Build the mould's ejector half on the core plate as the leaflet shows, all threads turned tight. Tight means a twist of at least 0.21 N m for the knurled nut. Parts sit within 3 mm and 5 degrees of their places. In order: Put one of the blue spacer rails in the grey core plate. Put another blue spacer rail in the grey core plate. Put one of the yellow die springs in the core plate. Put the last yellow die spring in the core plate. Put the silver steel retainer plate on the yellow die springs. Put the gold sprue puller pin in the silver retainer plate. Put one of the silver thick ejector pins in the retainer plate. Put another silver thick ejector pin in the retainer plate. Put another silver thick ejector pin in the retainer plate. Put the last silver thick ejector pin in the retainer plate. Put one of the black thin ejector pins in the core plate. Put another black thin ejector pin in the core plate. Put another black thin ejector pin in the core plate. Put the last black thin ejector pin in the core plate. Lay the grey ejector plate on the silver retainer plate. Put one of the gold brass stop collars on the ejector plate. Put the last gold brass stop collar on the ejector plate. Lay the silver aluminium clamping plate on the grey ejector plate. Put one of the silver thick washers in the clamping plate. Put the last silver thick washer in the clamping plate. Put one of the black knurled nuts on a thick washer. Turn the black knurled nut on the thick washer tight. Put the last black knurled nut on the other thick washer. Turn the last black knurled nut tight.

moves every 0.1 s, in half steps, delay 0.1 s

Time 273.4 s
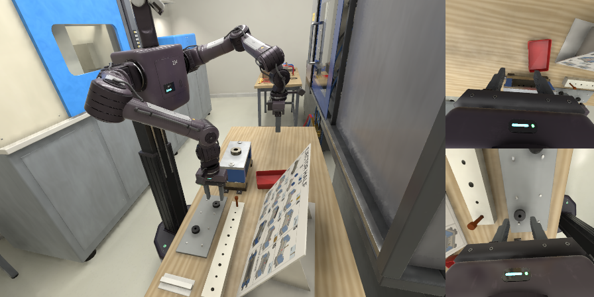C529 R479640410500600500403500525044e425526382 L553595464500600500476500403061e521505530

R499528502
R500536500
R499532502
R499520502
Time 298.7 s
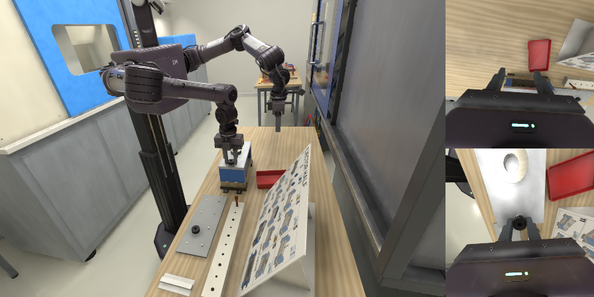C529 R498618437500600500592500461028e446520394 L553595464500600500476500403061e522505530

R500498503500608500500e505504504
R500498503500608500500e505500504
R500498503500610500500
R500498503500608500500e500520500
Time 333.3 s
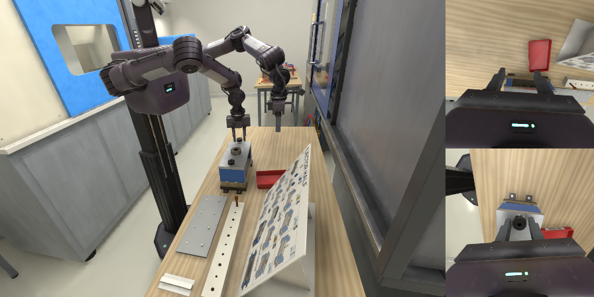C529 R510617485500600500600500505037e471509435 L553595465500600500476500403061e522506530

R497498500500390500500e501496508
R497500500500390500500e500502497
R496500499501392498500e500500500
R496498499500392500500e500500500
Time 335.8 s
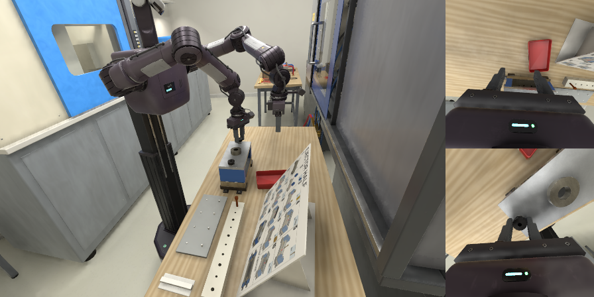C529 R510617485500600499428499431029e470503439 L553595465500600500476500403061e522506530

R497498500501528498500
R497498500501574498500
R497498500500600500504
R497498500500606500500
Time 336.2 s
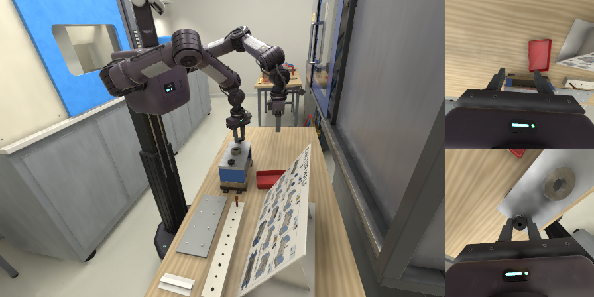C529 R510617485500600499412500453029e470506437 L553595465500600500476500403061e522506530

R497498500501608498500
R497498500501608498500
R497498500500606500500
R499498502500606500500
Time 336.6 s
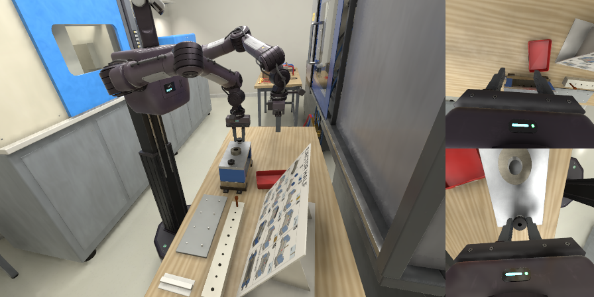C529 R510617485500600500406500533029e471514432 L553595465500600500476500403061e522506530

R499498502500608497500
R499498502500608497500e499514494
R499498502500608500500e500504497
R500498500500608500500e500500500
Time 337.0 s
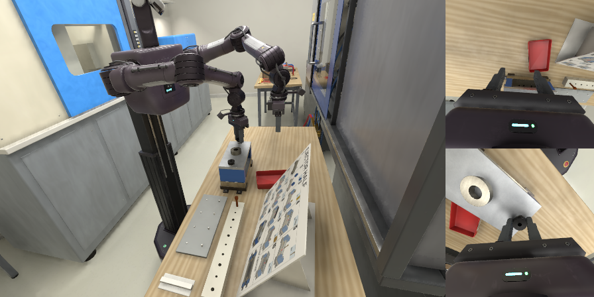C529 R510617485500600500460500592029e471519430 L553595465500600500476500403061e522506530

R500498500498608499500e502500504
R498498499498606499500e502502501
R498498499498608499500e500504497
R498498499498608499500e500506497
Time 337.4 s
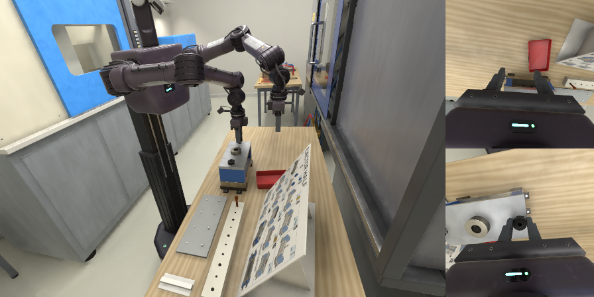C529 R510617485500600500540500591029e471520430 L553595465500600500476500403061e522505530

R498498499498608499500e500498500
R498498499498608499500e502498501
R498498499498608499500e502500501
R498498499500608500500e500498500
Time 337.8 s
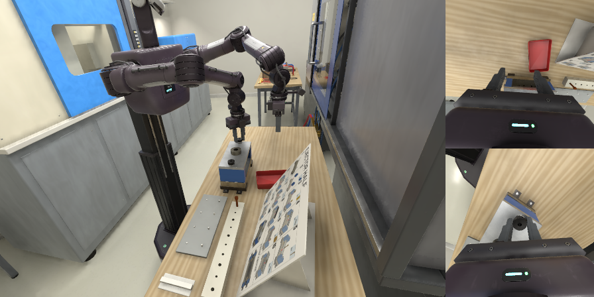C529 R510617486500600500595500532029e471521430 L553595465500600500476500403061e522506530

R498498499500608500500e500502500
R497498498498606499500e500498500
R497498498498606499500e500498500
R497498498500608500500e500500500
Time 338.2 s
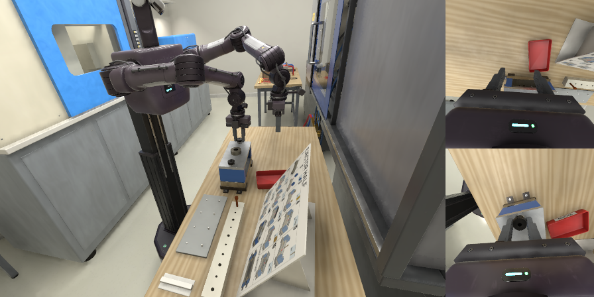C529 R510617486500600500588500452029e471520430 L553595465500600500476500403061e522506530

R496498499500608500500e500498500
R496498499498608499500e502502501
R496498499500580500500
R496498499500534500500
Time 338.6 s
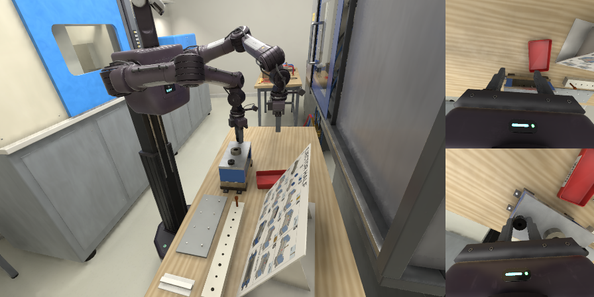C529 R510617485500600500524500403029e471520430 L553595465500600500476500403061e522506530

hold
R496498499500500500500
R496498499500500500510
R496498499500500500508
hold
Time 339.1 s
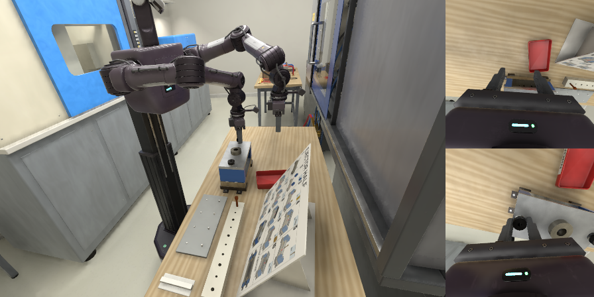C529 R510617485500600500509500400029e471521429 L553595465500600500476500403061e522505530

hold
hold
R497500500500472500500
R497500500500426500500e501476508
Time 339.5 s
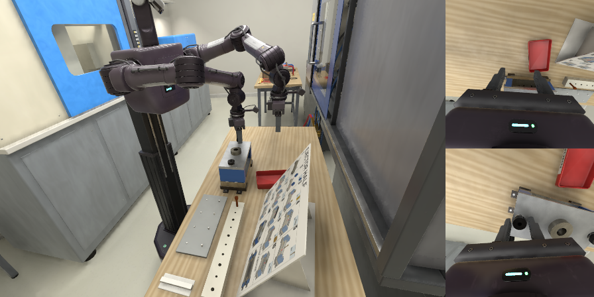C529 R510617485500600500509500400037e471521429 L553595465500600500476500403061e522505530

R497498500500400500500
R497496500500394500500
R497498500500392500500e501466518
R498500499500392500500
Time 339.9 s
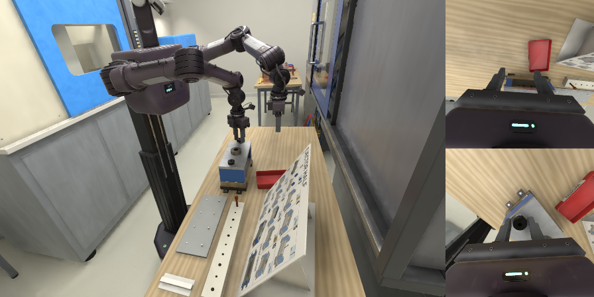C529 R510617486500600500569500428037e471516432 L553595465500600500476500403061e522506530

R497498498500392500500
R497498498500394500500e498468522
R497498500500394500500e499480514
R497498500500392500500e501496506
